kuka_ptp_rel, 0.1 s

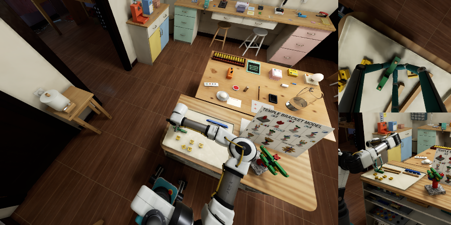R joints 117 4 -106 99 103 -74 83, 556 146 25, 0 0 -100, 99 13 0, 10, tips 0 -19 199, 4 5 198, -5 5 198. Torso joints 193. Base. Camera 221 30 932, 41 24 -88, 50 -87 0

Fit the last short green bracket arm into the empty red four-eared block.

PTP_REL {A1 0.75, A2 0.11, A3 0.81, A4 -0.09, A5 0.86, A6 -0.83, A7 -0.18}
GRIP(0.0)
